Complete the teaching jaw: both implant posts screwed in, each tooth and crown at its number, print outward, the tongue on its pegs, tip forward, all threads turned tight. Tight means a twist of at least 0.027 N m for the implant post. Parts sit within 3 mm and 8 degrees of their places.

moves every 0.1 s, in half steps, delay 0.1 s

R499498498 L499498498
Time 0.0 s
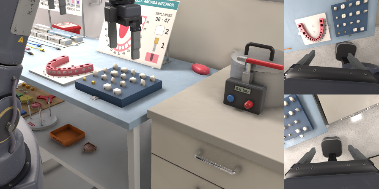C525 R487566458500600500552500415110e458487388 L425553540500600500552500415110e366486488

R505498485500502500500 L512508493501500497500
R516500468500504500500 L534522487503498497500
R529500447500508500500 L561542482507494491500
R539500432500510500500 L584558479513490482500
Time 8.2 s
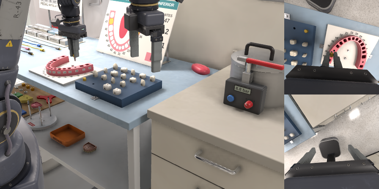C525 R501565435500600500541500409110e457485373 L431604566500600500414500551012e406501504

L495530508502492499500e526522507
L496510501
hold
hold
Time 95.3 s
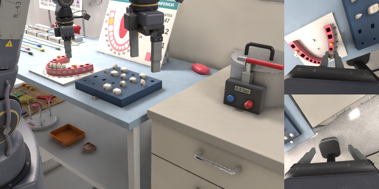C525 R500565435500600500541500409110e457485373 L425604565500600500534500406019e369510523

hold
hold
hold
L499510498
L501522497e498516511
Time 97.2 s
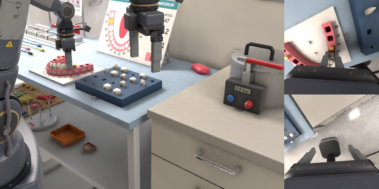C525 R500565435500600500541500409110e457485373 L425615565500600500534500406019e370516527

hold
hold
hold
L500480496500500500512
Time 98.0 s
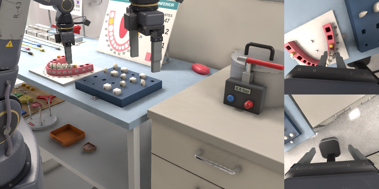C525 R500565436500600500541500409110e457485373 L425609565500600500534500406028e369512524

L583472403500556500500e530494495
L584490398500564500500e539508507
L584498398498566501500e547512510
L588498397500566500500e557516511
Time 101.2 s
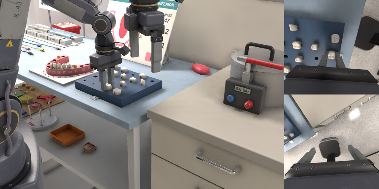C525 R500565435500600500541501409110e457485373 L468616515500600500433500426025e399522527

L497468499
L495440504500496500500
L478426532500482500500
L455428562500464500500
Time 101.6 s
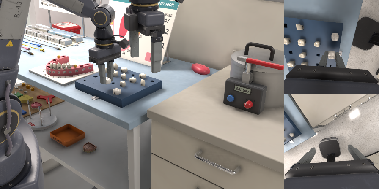C525 R501565435500600500541501409110e457485373 L468609516500600500435500424025e398519526

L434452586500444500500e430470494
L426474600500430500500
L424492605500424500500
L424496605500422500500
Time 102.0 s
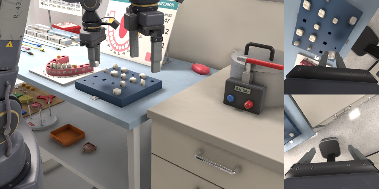C525 R500565435500600500541501409110e457485373 L454600535500600500471500404025e384512524

L424500605500422500500
L425500602500424500500e467502504
L424510601501428502500e472512510
L433522589503440501500e480520516
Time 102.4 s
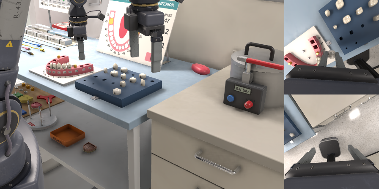C525 R500565435500600501541501409110e457485373 L441600554500600500520499402024e375510523

L454534560503464501500
L475538531502484499500
L491526510
L496508501500500500500
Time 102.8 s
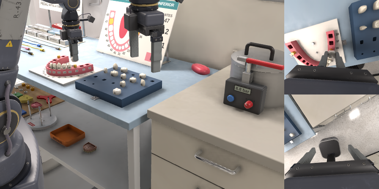C525 R500565435500600500541500409110e457485373 L430608568500600500548500412024e373514526

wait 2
L501498497
hold
L501498497
L500498496
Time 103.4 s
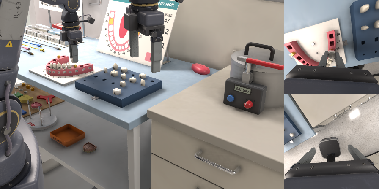C525 R500565435500600500541500409110e457485373 L430608568500600500548500412024e373515527

hold
hold
hold
L501500497
L502504499
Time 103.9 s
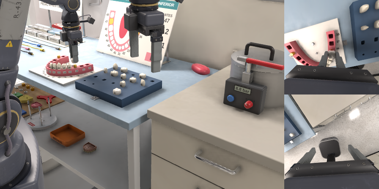C525 R500565435500600500541500409110e457485373 L430608568500600500548500412024e373515527

L502508499
L502510499
L501510497
L499510498
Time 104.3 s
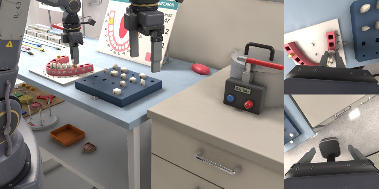C525 R500565435500600500541500409110e457485373 L431610568500600500548500412024e373516527

L499510498
L497512499
L497516497
L497498497
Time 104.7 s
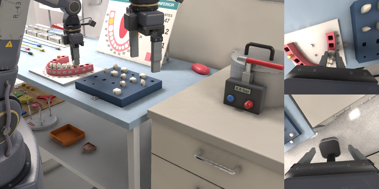C525 R500565435500600501541501409110e457485373 L431611568500600501548500412025e374517528

L497496497
hold
hold
hold
hold
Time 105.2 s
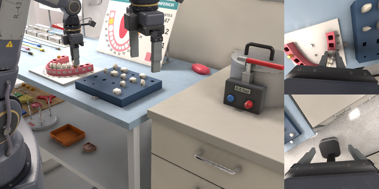C525 R500565435500600500541500409110e457485373 L431611568500600500548500412024e374517528

hold
L497500497
L497502497
L499504498
L499504498
L499504498
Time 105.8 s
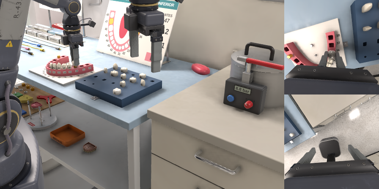C525 R500565435500600500541500409110e457485373 L431612568500600500548500412024e374517528

L499504498
hold
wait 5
L502502499
L501502497
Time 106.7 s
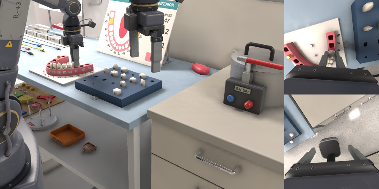C525 R500565435500600500541500409110e457485373 L431612568500600500548500412024e374517528

L500504496
hold
L499502496
hold
L496502495
L497502497
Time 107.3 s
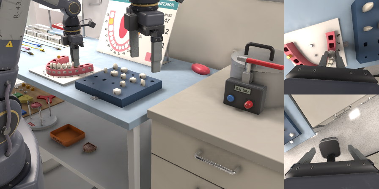C525 R500565435500600500541500409110e457485373 L431612568500600500548500412024e374517528

L497504499
hold
L496504501
L498502501
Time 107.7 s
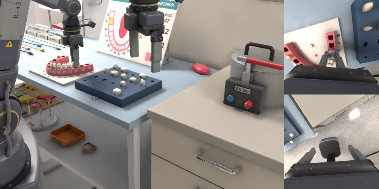C525 R500565435500600501541501409110e457485373 L431612568500600500547500412024e374517528

L501504502
hold
L501502502
L503502501
L504502500
hold
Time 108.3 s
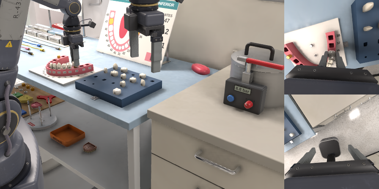C525 R500565435500600501541501409110e457485373 L431612568500600499548500412024e374518528

L506504498
L505502496
hold
L504502494
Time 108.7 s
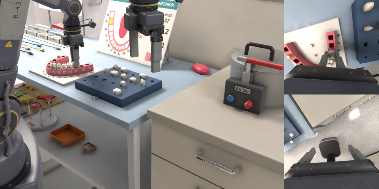C525 R500565435500600500541500409110e457485373 L431612568499600500548500412024e375517528

L504502492
L503502490
hold
L501502491
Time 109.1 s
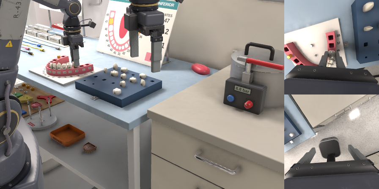C525 R500565436500600500541500409110e457485373 L431612568499600501548501412024e374517528

L498504490
hold
L497502491
L495502493
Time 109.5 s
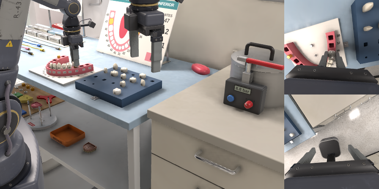C525 R500565435500600500541500409110e457485373 L431612568500600501547501412024e374516528

L493504494
hold
L494504496
L493504498
L492504501
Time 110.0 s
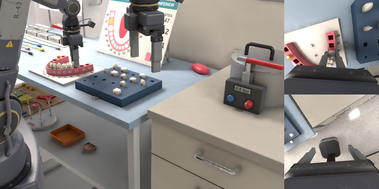C525 R501565435500600500541500409110e457485373 L431612568501600501547500412024e374517528

hold
L494504502
L495504504
L496504506
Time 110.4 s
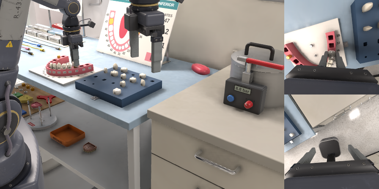C525 R501565435500600501541501409110e457485373 L431612568501600500547500412024e374517528

L496504508
L498504507
L500504506
L501504504
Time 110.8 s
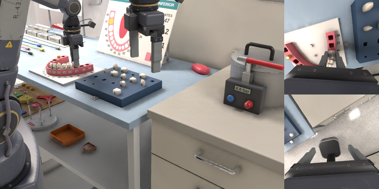C525 R500565435500600501541501409110e457485373 L431612568500600499547499412024e374518528

L501504502
L499504498
L499502496
L498502494
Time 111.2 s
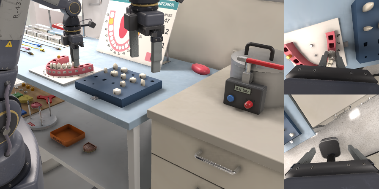C525 R500565435500600501541501409110e457485373 L431612568500600500548500412024e374517528

L497504492
hold
L498502494
L498502494498502501500
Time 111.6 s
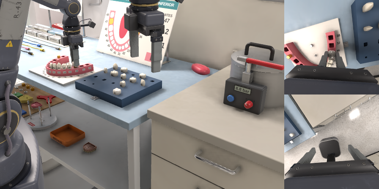C525 R500565435500600500541500409110e457485373 L431612568500600501548501412024e374517528

L500504494
L499504492
L501504491
L500504489
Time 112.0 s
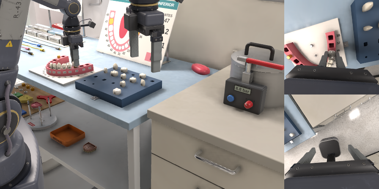C525 R500565435500600500541500409110e457485373 L431612568500600501547501412024e374517528

L502504489
L503504486
L502504482
L499498498500500500500
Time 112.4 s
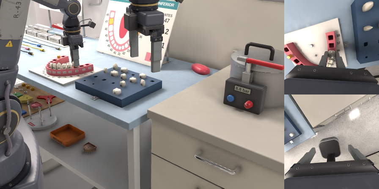C525 R500565436500600500541500409110e457485373 L431612568500600502547502412024e374516527

hold
hold
hold
hold
hold
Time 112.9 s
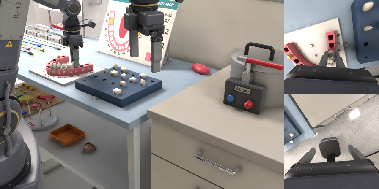C525 R500565435500600500541500409110e457485373 L431612568500600502547501412024e374516527

L499498496
L498498494497498499500
L496498495
L493498494
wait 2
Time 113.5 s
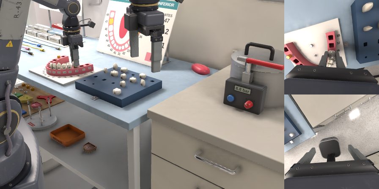C525 R500565436500600500541500409110e457485373 L431612568501600501548500412024e374516527

L496498495500500500500
L498498494504500492500
L499498496509500484500
L499498496512500476500
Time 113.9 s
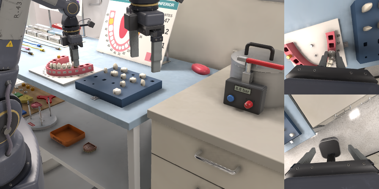C525 R500565436500600500541500409110e457485373 L431612568503600502547500412024e373516527

L499498496513500472500
L499496496515500471500
L499496496516500473500
L499496498509500484500
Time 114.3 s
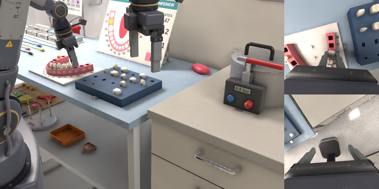C525 R500565435500600500541500409110e457485373 L431612568522597512548500412024e365512523

hold
hold
hold
hold
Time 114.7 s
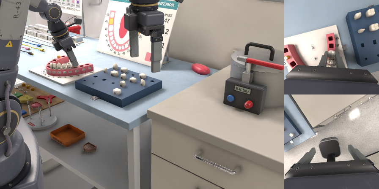C525 R500565435500600500541500409110e457485373 L431612568528595516548500412024e362510522

hold
hold
L499496496
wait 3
L499500498
L499502498
L499506498
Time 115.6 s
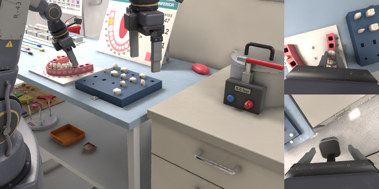C525 R500565435500600500541500409110e457485373 L431612568528595516548500412024e362510522

L499506498
L499506498
L499504496
L499504496
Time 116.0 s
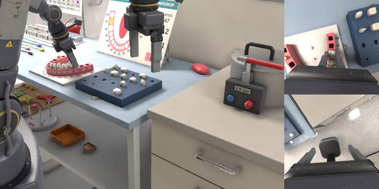C525 R500565435500600500541500409110e457485373 L431614568528595516548500412024e362511522

hold
L499504496500500500500
hold
hold
L499498498
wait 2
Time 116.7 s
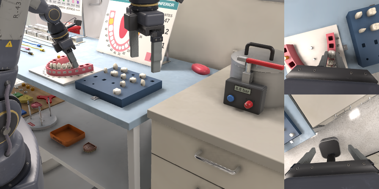C525 R500565435500600500541500409110e457485373 L431614568529594516548500412024e362511522

hold
L499498498502500499510
L499498498502500499509
L499498498500500500500
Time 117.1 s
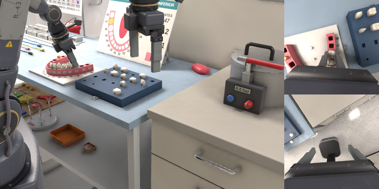C525 R500565435500600500541500409110e457485373 L431614568529594516548501412024e362511522

hold
hold
hold
hold
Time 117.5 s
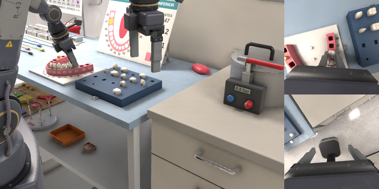C525 R500565435500600500541500409110e457485373 L431614568529595516548500412024e362511522

hold
L499494498500500500503
L500470496
L507444495500504500500
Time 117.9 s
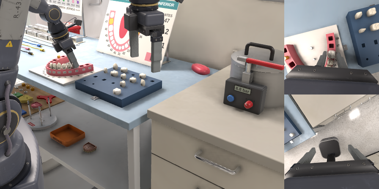C525 R500565435500600500541500409110e457485373 L431613568528595516548500412033e362511522

L545434488498526505500
L586442479496550512500
L616464472495574521500
L621484470496586525500
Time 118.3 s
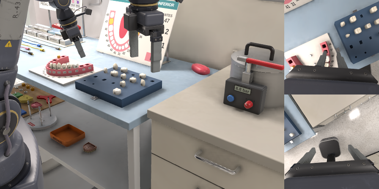C525 R500565435500600500541500409110e457485373 L442601565526596507526501403036e365510522

L626496471501592525500
L624502471505592524500
L617516476508588523500
L606530480511580519500e635576495
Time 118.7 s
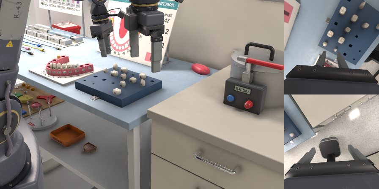C525 R500565436500600500541500409110e457485373 L468601560509600496462500408036e389524531

L574552486511554513500
L541566491507528506500
L515560499
L501544502
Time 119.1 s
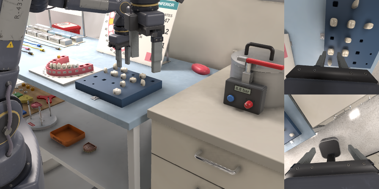C525 R501565435500600500541500409110e457485373 L481610558499600500434499425036e409537530

L497524499
L497508499
hold
hold
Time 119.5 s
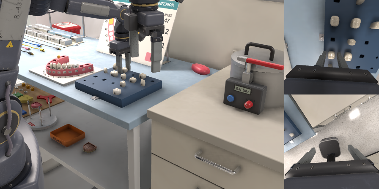C525 R500565435500600500541501409110e457485373 L482617558500600500434500425036e410540530

hold
L499498498500500500464
hold
hold
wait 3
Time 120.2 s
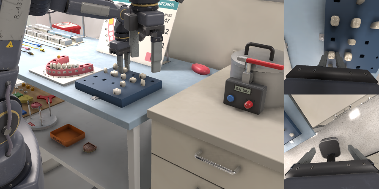C525 R500565435500600500541500409110e457485373 L482617558500600500434500425024e410540530

L499494498
L499472498
L496444500500498500500
L480416503502484499500
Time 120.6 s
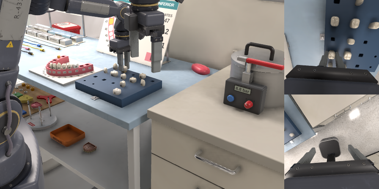C525 R501565435500600500541500409110e457485373 L482613558500600500434500425024e410539530

L460408508500466500500
L434424518500442500500e443450502
L414452526500422500500
L402476528500414500500
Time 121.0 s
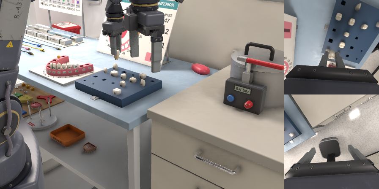C525 R501565435500600501541501409110e457485373 L472598561500600501459501409024e403528529

L398490529498414501500
L398500529500414500500
L398506529500412500500
L407520526500418500500
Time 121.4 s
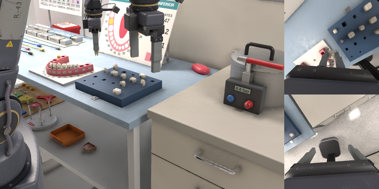C525 R500565435500600500541500409110e457485373 L451596567500600501520501402024e387519528

L419536524500430500500e455494500
L447544513500458500500
L472540506500482500500
L489524500
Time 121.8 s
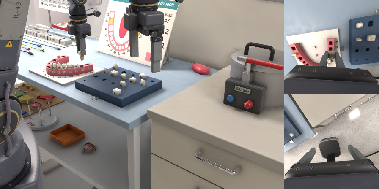C525 R500565435500600500541500409110e457485373 L438603571500600500557500418024e378517527

hold
hold
hold
L501510497
L501522497
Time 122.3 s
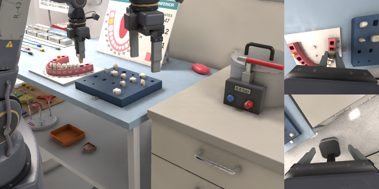C525 R500565435500600500541500409110e457485373 L436606572500600500559500419024e378517528

L501528497
L499526498
L499524498
L499518498
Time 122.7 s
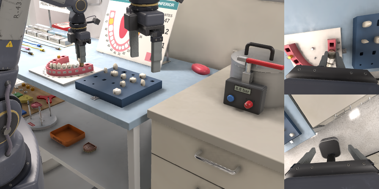C525 R500565435500600500541500409110e457485373 L437611572500600500559500419024e379520530

L499512498
L499508496
L499506496
L499502498
